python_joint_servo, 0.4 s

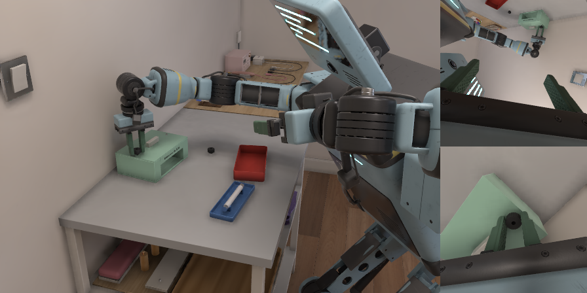R joints 119 51 -74 64 -98 101 -92, 614 -458 97, 0 0 -100, 97 24 0, 25. L joints 26 127 24 112 17 60 101, 408 172 406, 0 -94 -34, 100 0 -1, 110. Torso joints 307. Base. Camera 730 785 683, -27 -86 -43, -95 30 0
right.servo_j([2.084, 0.888, -1.283, 1.117, -1.714, 1.762, -1.602])
right.gripper.move(0.025)
left.servo_j([0.460, 2.220, 0.423, 1.950, 0.298, 1.044, 1.758])
left.gripper.move(0.110)
torso.move(0.307)
base.move(0.000, 0.000, 0.000)

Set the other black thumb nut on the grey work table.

right.servo_j([2.089, 0.885, -1.283, 1.114, -1.715, 1.768, -1.609])
right.gripper.move(0.000)
